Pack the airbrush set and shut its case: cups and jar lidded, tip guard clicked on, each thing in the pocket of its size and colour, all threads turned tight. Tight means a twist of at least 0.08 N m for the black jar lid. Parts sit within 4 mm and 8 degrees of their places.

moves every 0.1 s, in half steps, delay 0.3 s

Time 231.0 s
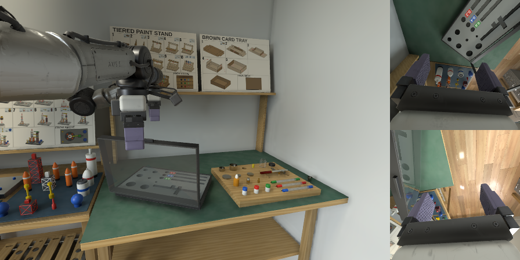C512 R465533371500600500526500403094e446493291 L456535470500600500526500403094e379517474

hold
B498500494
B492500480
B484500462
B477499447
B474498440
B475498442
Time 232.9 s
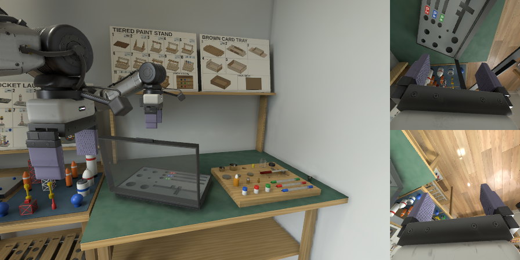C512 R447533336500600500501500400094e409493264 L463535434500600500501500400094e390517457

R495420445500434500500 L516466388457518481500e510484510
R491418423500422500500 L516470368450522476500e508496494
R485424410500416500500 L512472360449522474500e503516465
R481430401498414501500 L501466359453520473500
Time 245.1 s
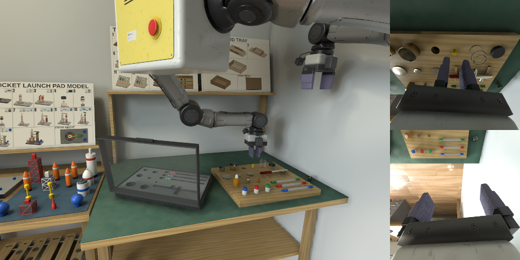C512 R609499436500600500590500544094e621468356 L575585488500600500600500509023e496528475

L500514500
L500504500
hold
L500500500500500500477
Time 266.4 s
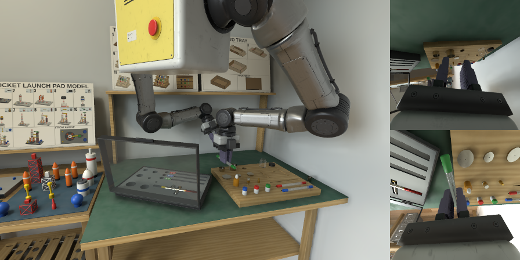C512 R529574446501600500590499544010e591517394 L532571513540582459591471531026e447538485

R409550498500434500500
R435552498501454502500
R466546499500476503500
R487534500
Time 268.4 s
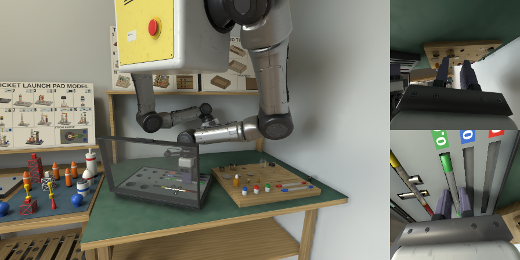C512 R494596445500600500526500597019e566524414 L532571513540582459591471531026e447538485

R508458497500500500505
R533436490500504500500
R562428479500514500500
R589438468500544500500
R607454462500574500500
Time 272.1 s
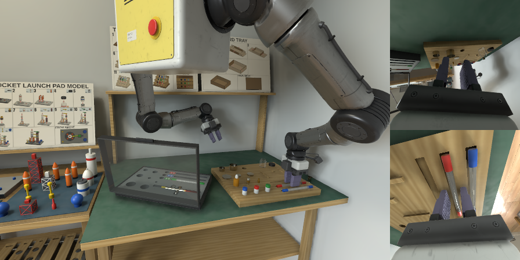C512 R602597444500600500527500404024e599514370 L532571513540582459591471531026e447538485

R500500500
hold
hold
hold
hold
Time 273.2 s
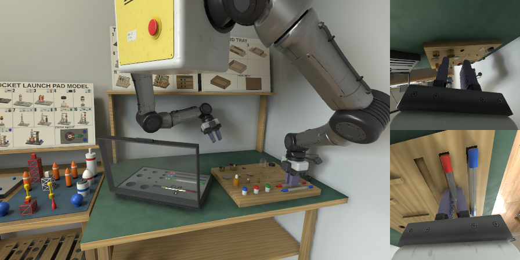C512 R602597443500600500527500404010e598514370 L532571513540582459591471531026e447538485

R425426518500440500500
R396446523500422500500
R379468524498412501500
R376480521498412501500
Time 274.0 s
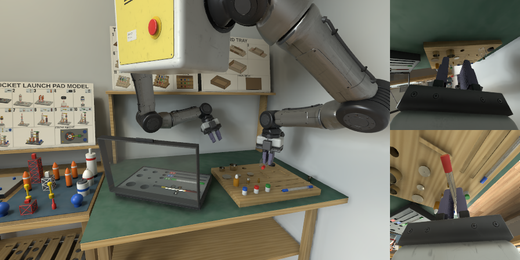C512 R574575449500600500586500448010e603509375 L532571513540582459591471531026e447538485

R372504512500412500500
R376508514500412500500e455510591
R376512516498414501500e446506596
R377516518498414501500e435506595
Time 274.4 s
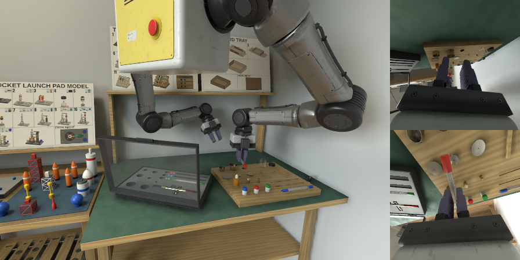C512 R547574452500600500599500512010e598512390 L532571513540582459591471531026e447538485

R378524520501414502500e424506591
R389534521501418502500
R410544518500434500500
R436550512500452500500
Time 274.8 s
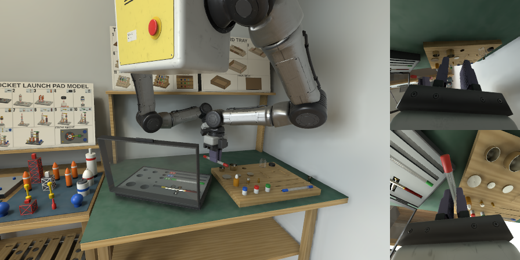C512 R520577455500600500571500570010e586514410 L532571513540582459591471531026e447538485

R464544506500474500500
R487532503
R496518501
hold
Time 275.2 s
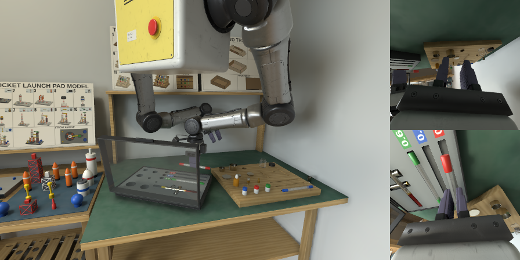C512 R500586459500600500529500596010e570516424 L532571513540582459591471531026e447538485

hold
hold
R503512500
R503522500
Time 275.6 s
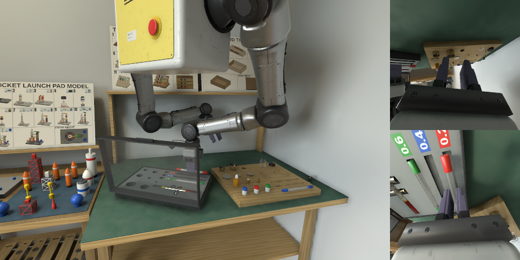C512 R498591459500600500525500597010e566517424 L532571513540582459591471531026e447538485

R500520500
R499512498
R500508500
R500510500500500500509
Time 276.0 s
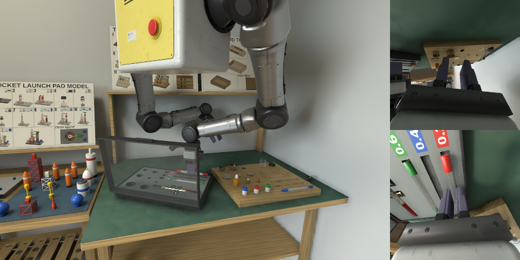C512 R498594459500600500526500597010e566518424 L532571513540582459591471531026e447538485

hold
hold
hold
hold
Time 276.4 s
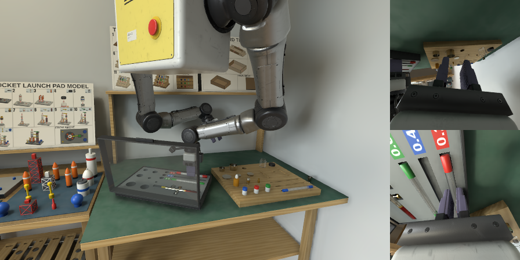C512 R498596459500600500526500597010e565519423 L532571513540582459591471531026e447538485

hold
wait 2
R502482499
R508460497500502500505
R531438491500510500500
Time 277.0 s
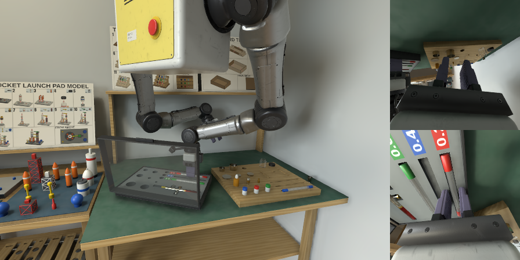C512 R498596459500600500526500597019e565519423 L532571513540582459591471531026e447538485

R558426480500522500500e574468480
R588432469500548500500e590474452
R604446464498574501500e592486420
R613462459498588501500e585492400
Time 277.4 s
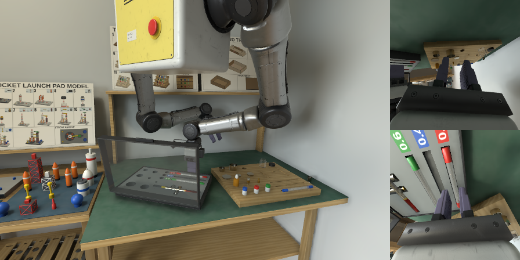C512 R501588458500600500529500596019e570516423 L532571513540582459591471531026e447538485

R619470460500590500500
R620476462500590500500
R621478463499590498500
R624484466499588498500
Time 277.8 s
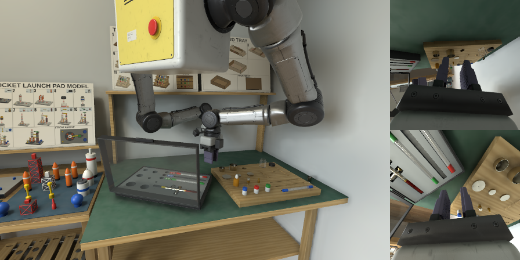C512 R521576451500600500569500572024e589512408 L532571513540582459590471531026e447538485

R625488471500588500500
R624494474500588500500e534472410
R625500478500588500500
R626506479500588500500
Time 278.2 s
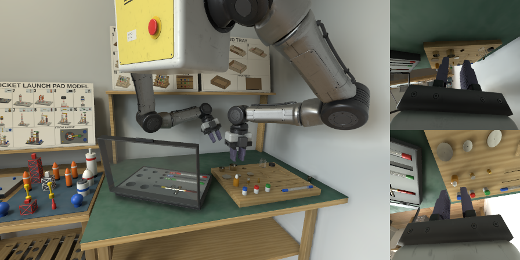C512 R548571444500600500599500514024e601509384 L532571513540582459590471531026e447538485

R624512479500586500500
R620520484500584500500
R614530487500582500500e502492470
R595538489499572498500
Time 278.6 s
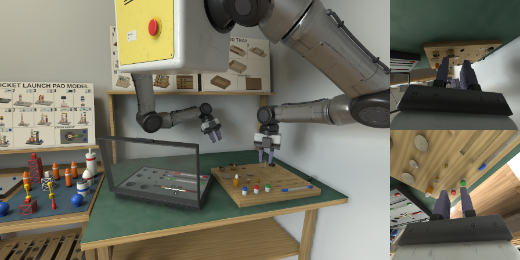C512 R575570439500600500586500450024e607504366 L532571513540582459590471531026e447538485

R572542492499558498500
R543540497502536499500
R520532500502516499500
R506518501
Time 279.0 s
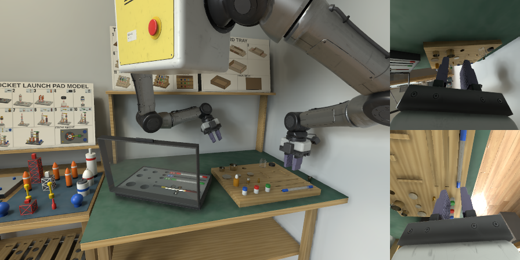C512 R599576436500600500543500410024e607502359 L532571513540582459590471531026e447538485

hold
hold
hold
hold
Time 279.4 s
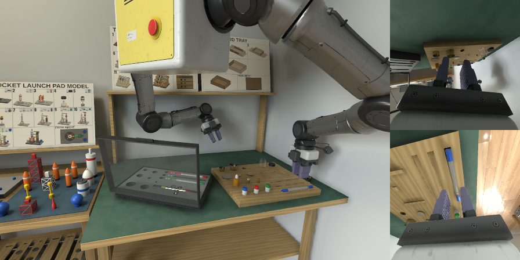C512 R605583435500600500526500403024e605505360 L532571513540582459591471531026e447538485

R500516500
R500534500
R497550500
R499556498
R500548500
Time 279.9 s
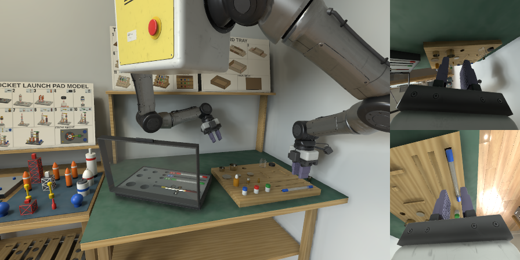C512 R605584435500600500527500404024e605505360 L532571513540582459591471531026e447538485

R500532500
R500516500
hold
hold
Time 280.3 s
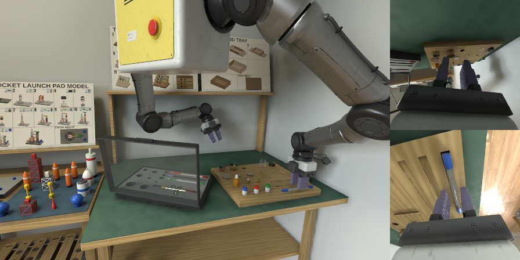C512 R605595435500600500527500404024e602510363 L532571513540582459591471531026e447538485

R500498500500500500484
R500500500
hold
hold
hold
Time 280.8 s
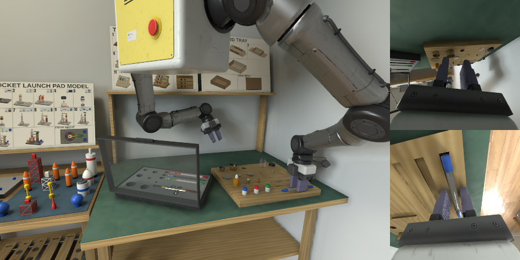C512 R605597435500600500527500404024e601511363 L532571513540582459591471531026e447538485

hold
hold
hold
hold
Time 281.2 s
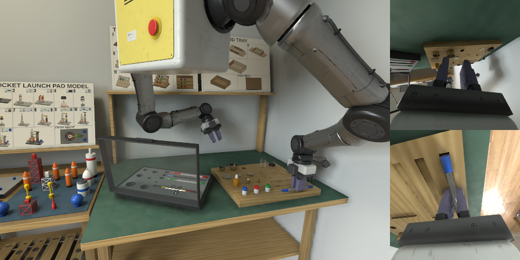C512 R605597435500600500527500404010e601511364 L532571513540582459591471531026e447538485

hold
R500480500
R496456501500496500500e517478489
R477430503500482500500e523468484
R448418505500462500500e523468487
R415432508500438500500
R389452511498420501500
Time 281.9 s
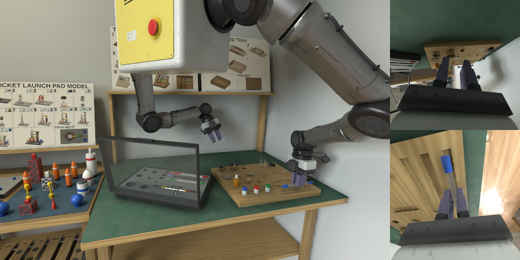C512 R604591435500600500529500404010e603509362 L532571513540582459590471531026e447538485

R373472513498412501500
R370484516500410500500
R371492517500410500500e488518563
R372496519498412501500e485518575
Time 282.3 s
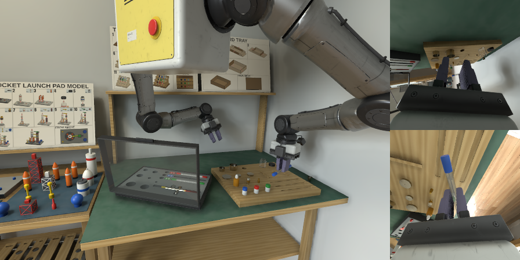C512 R584577437500600500571500429010e606505362 L532571513540582459591471531026e447538485

R372500522498412501500e477522584
R371502520500412500500e468524589
R371504520500412500500e460522595
R372506519498412501500e452520601
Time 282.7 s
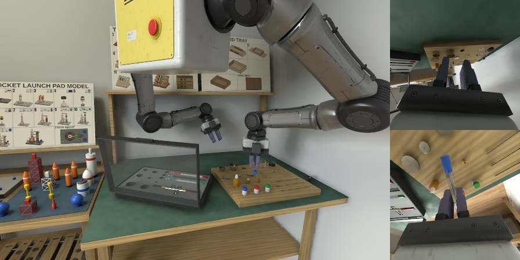C512 R557576441500600500599500488010e603508374 L532571513540582459591471531026e447538485

R372510522498412501500e442518607
R373512523500412500500e432512607
R376518526501414502500e422508605
R384526527501418502500
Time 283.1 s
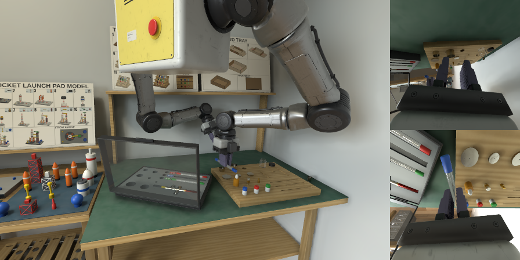C512 R529577445500600500585500552010e595513395 L532571513540582459591471531026e447538485

R406538523500436500500
R433546515498458501500
R462544507498478501500
R484534502
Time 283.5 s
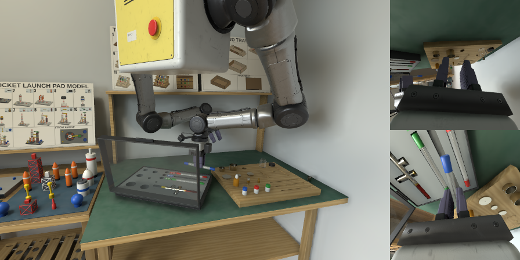C512 R503582451500600500539500592010e578515417 L532571513540582459591471531026e447538485

R498520501
hold
R500500500
hold
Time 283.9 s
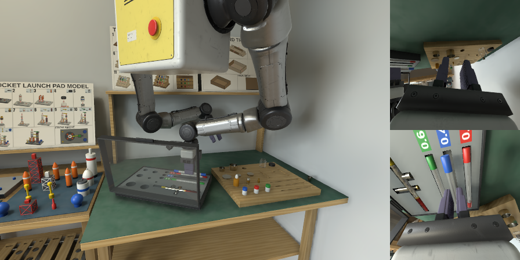C512 R496590452500600499525500597010e568518422 L532571513540582459591471531026e447538485

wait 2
R502512499
R502522499
R502520499
R500512500
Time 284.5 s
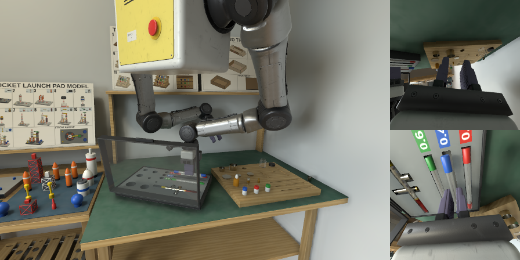C512 R496591452500600500525500597010e567519422 L532571513540582459591471531026e447538485

R500510500
R500510500500500500509
hold
R500502500
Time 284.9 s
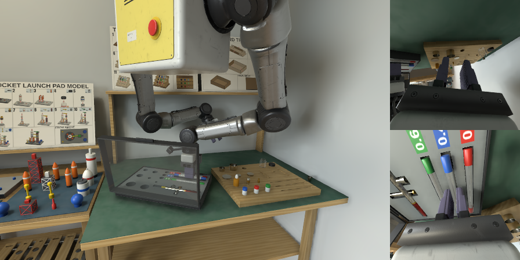C512 R496594452500600499525501597010e566520421 L532571513540582459591471531026e447538485

hold
hold
hold
hold
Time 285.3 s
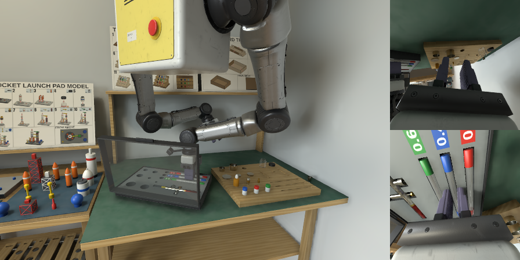C512 R496596452500600500525500597018e566520421 L532571513540582459591471531026e447538485

hold
R502480499 L485494497500496497500
R508458497502502499500 L464490490498492494500
R530438489505506496500 L434508484494484489500
R558428480509514493500e566466486 L410528476492476483500
R586432468517526486500 L396538468488470479500
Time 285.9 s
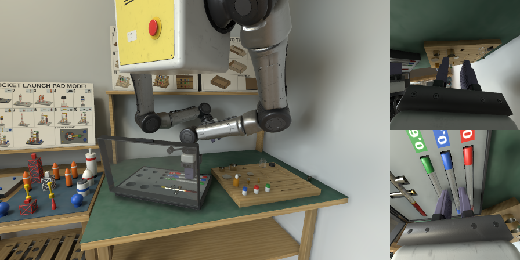C512 R497593452500600500526500597019e567520421 L530570513542581460589470533026e445539485

R604442461525538480500 L389534465487468474500
R613450459530542479500 L386512462485468471500
R616454460532542480500 L388482458484468470500
R620462459536542482500 L397452456484468470500e426468380
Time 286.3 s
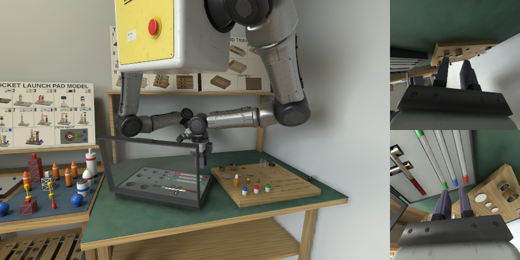C512 R511578447508599509539488592019e579514417 L510575507559572464577462551026e427540470

R622468455538542483500e569472403 L406434452483468465500
R622470455539540485500e562466395 L416426442480468462500
R622468458541538488500e555462386 L421426432479470460500
R621468456543536489500e547458379 L430436418479472458500
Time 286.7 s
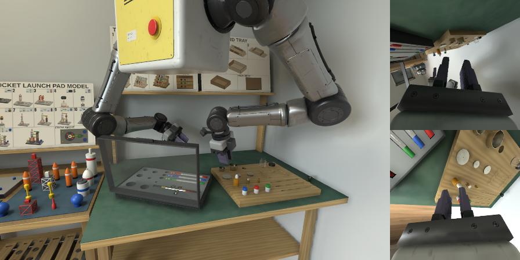C512 R536569438527592528561461569019e596509400 L487569498581552474553454571026e407534446

R619468454545534490500e538452376 L438448409481474456500
R616466457547532491500e526448375 L441464419481476459500
R613468459546528494500e517444380 L443480438484482464500
R597474465535520496500e510446400 L453492460490490475500
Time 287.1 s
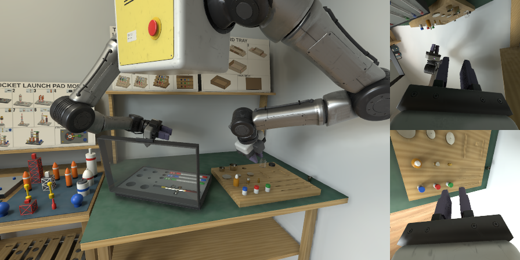C512 R562562429544578544572440535019e609501376 L470555483597523489521455587026e400523417

R579480468520512497500e506450424 L469498474494496487500
R558486480e504460451 L486500488498498494500
R537492486503502500500
R518496494
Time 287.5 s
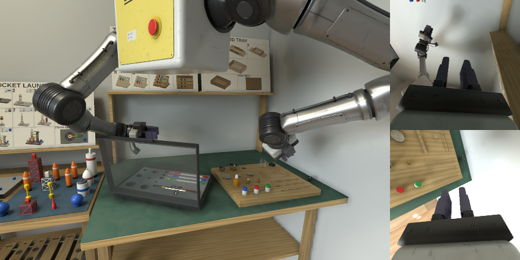C512 R584556420556562555573431503019e613489351 L458551471600501499501461592026e402513400

hold
R500500500
hold
hold
